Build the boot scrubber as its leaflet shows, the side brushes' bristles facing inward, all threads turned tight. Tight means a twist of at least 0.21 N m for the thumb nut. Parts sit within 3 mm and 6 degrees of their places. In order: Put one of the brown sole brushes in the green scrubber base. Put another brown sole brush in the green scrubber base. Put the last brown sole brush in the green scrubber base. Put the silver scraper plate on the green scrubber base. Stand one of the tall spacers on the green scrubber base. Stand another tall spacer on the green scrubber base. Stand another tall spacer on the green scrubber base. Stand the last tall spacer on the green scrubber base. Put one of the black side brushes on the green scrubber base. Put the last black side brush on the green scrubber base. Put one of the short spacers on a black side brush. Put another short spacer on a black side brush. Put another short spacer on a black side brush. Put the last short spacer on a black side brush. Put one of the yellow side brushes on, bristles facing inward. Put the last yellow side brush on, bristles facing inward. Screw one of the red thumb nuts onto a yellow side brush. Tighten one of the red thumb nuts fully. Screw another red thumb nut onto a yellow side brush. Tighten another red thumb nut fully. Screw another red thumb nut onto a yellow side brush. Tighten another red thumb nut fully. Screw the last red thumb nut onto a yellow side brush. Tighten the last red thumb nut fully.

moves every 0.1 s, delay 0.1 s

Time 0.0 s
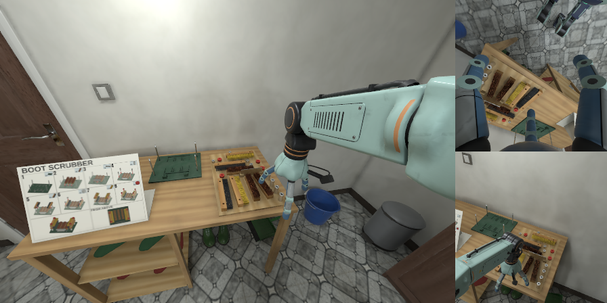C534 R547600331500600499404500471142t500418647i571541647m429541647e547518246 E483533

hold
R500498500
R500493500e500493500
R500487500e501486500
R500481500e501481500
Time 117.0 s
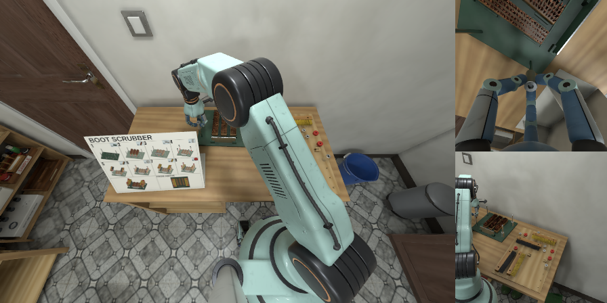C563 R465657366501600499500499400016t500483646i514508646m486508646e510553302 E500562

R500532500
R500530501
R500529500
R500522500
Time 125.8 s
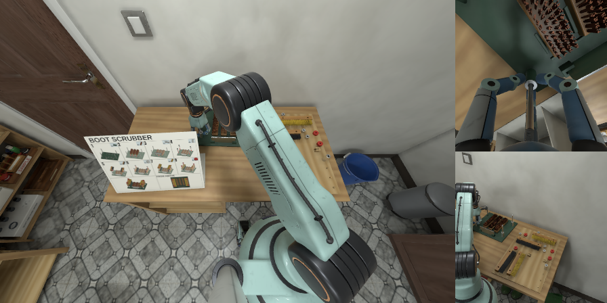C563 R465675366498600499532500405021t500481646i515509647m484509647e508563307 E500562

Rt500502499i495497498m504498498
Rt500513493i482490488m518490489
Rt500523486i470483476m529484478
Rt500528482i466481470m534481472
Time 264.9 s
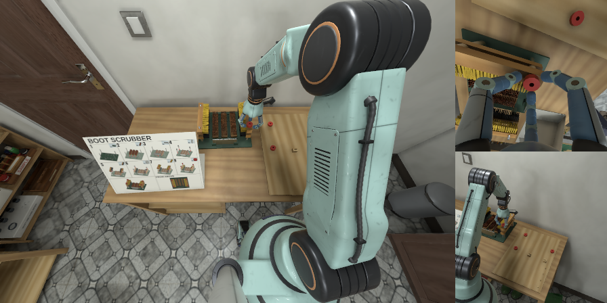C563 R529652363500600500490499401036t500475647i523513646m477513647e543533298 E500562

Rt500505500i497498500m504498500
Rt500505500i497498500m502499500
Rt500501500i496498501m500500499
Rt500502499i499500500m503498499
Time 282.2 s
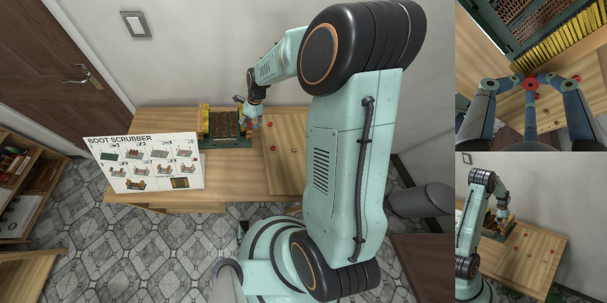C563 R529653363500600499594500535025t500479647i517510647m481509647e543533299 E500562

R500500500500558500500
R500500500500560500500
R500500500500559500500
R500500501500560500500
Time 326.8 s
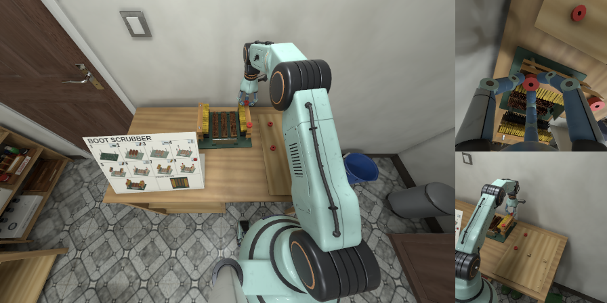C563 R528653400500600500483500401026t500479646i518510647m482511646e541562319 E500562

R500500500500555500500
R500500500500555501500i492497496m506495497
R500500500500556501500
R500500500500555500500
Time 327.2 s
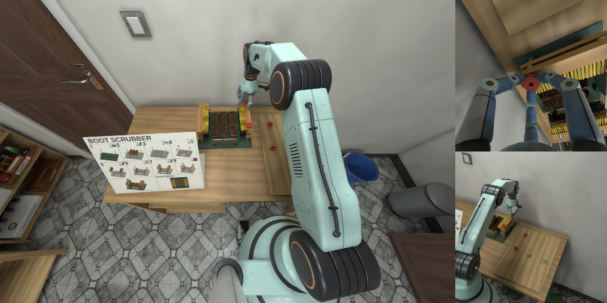C563 R528653400500600500416500446026t500479646i518510647m482511646e541562318 E500562

R500500501499555500500
R500500501500555501500
R501500500500556501500
R501500500500555500500
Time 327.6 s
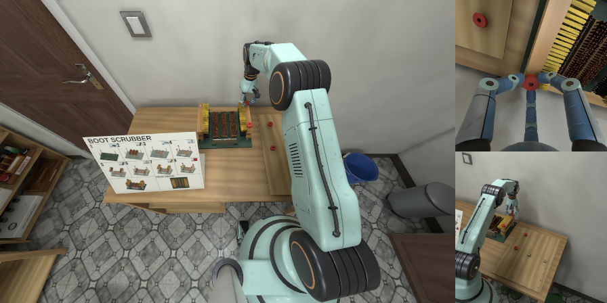C563 R527653400500600500404500527026t500479646i518510646m482511646e541562319 E500562

R501500500500555500500
R500500500500556501500
R501500500500556501500
R501500500500556500500
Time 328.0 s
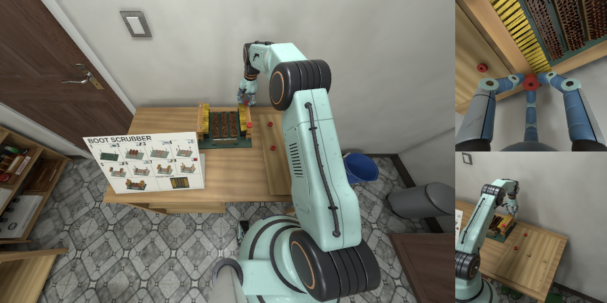C563 R527653400500600500456500590026t500479646i518510646m482511646e541562318 E500562

R501500500500555500500
R501500500500555501500
R501500500500556501500
R501500500500555500500
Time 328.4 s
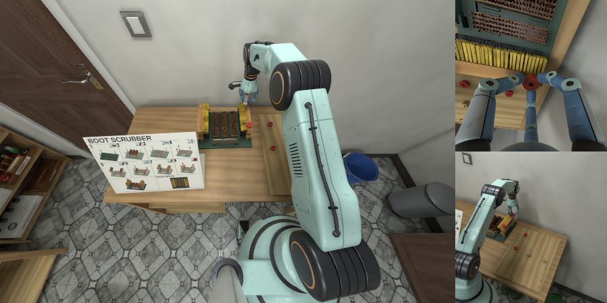C563 R528653400500600500538500593026t500479646i518510646m482511646e541562319 E500562

R500500500500555500500
R500500500500555500500t500505498i491498497m505496498
R500500500500555500500
R500500500500543500500
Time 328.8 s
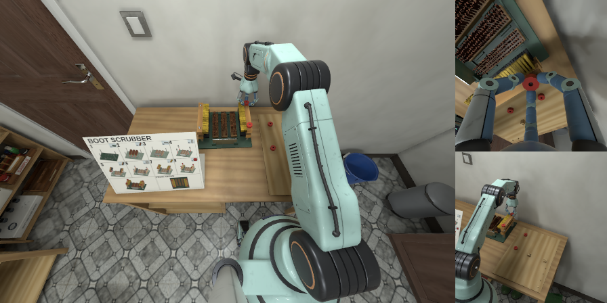C563 R528653400500600500594500533026t500479646i518510646m482510646e541563319 E500562

R501500500500520500500
Rt500504499i493498498m505497498
Rt500503499i494499499m504498499
Rt500504498i494498498m505497498
Rt500502499i497499499m503499499
Rt500501500i500500499m500500499
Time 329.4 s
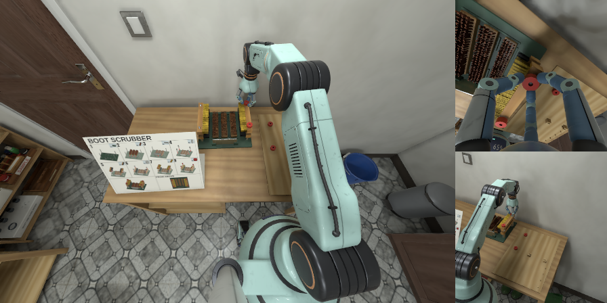C563 R528653400500600500600500506027t500478646i518510647m481510646e541563319 E500562

Rt500498500i502501500m498501500
Rt500496500i503502500m496502500
R500500500t500496500i503502500
Ri503503500
Ri503502500m499501500
Rm499501500
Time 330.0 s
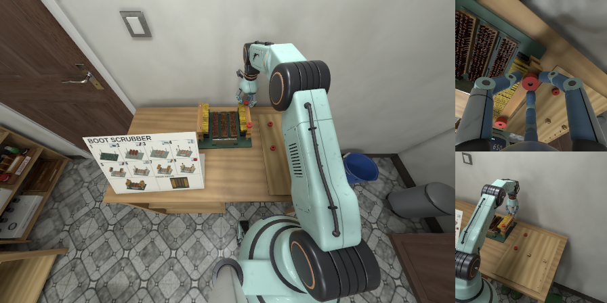C563 R528653400500600500600500506035t500474647i522512647m478512646e541563319 E500562

R500500500500488500500
R500500500500465500500
R500500500500450500500
R500500500500446500500
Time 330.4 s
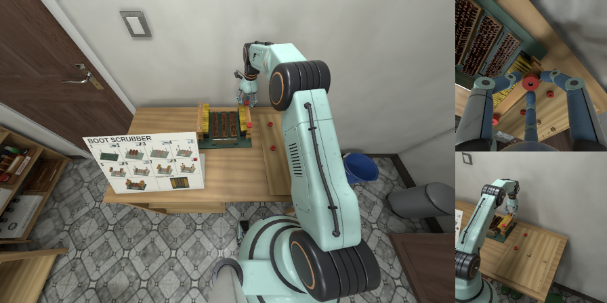C563 R528653400500600500595500530038t500473647i524513647m477513646e541563319 E500562

R500500500500445500500
R500500500500445500500
R500500500500445500500
R500500500500444500500
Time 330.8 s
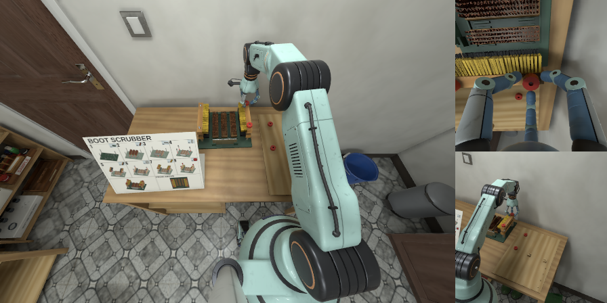C563 R528653400500600500542500591038t500473647i524513647m477513646e541563319 E500562

R500500500500445500500
R500500500500445499500
R500500500500444499500
R500500500500445500500
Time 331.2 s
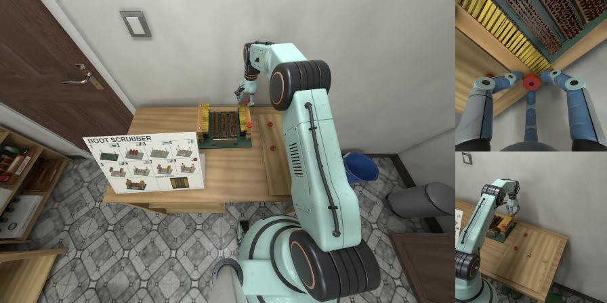C563 R528653400500600500460500591038t500473647i524513647m477513646e541563319 E500562

R500500500500445500500
R500500500500446500500
R499500500500445499500
R500500500500444499500
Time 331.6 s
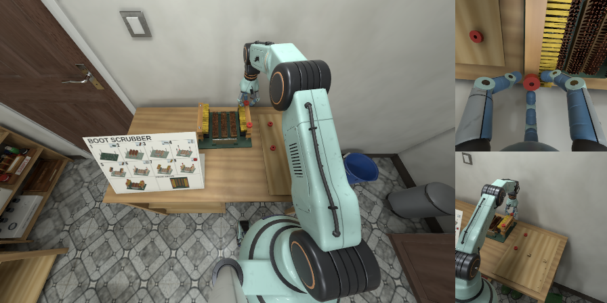C563 R528653400500600500405500532038t500473647i524513647m477513646e541563319 E500562

R500500500500445500500
R500500500500444500500
R500500500500444500500
R500500500500445500500
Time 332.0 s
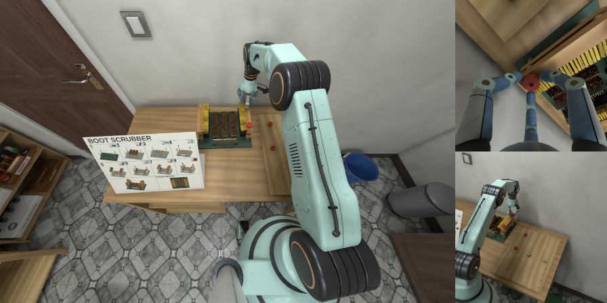C563 R528653400500600500414500449038t500473647i524513647m477513646e541563319 E500562

R500500500501445500500
R500500500501444500500
R500500500500458499500t500505500i495497500m504498500
R500500500500480499500
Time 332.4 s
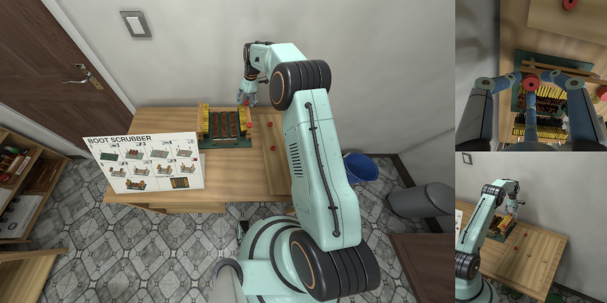C563 R528653400500600500480500402038t500473647i524513647m477513646e541562319 E500562

R500500500t500505500i495497500m504498500
Rt500505500i495497499m504498500
Rt500505500i494497499m504498500
Rt500503498i495497497m504498498
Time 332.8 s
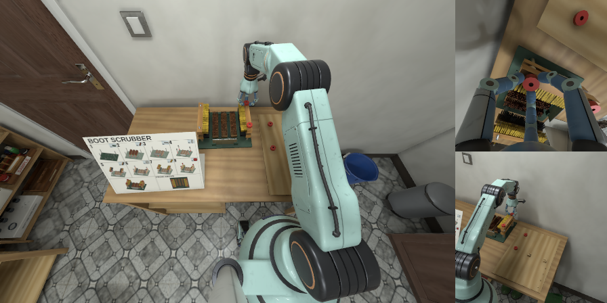C563 R528653400500600500498500400028t500479647i519510647m480511647e541562319 E500562

Rt500508496i489494495m510494495
Rt500511494i485492492m514492492
R500500500500512500500t500509496i488494494m511494494
R500499500500534501500m511494495
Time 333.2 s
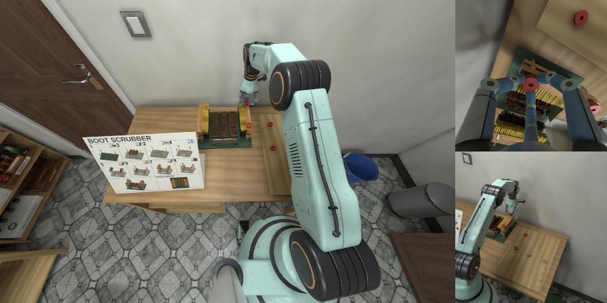C563 R528653400500600500495500400025t500480646i517509646m481510646e541562318 E500562

R500499500500550501500
R500499500500554500500i487494494m511493495
R500499500500554500500t500510496i485493493m513492494
R500499500500556501500t500511495i484492492m514491493
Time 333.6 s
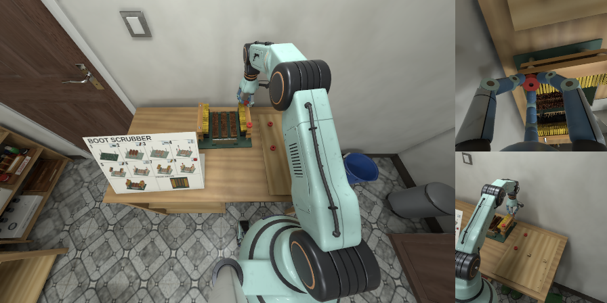C563 R528653400500600500430500429025t500480646i518509647m482511646e541562318 E500562

R500499500500556501500t500512495i483492491m515490492
R500499500500556500500m514490492
R500499500500556500500
R500499500500556501500
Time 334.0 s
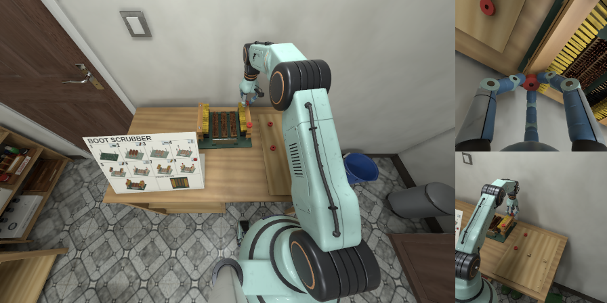C563 R528653400500600500400500506024t500480646i518509646m482511646e541562318 E500562

R500499500500555501500
R500499501500555500500
R500499501500556500500
R501499500500555501500
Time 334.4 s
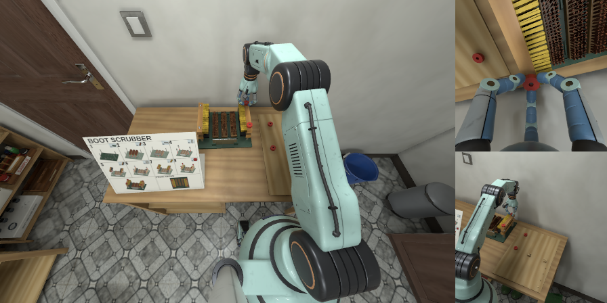C563 R527653400500600500437500578024t500480646i518509646m483511646e541562319 E500562

R501499500500556501500
R501499500500556500500i482493491m513489492
R500499500500556500500
R501499500500556501500
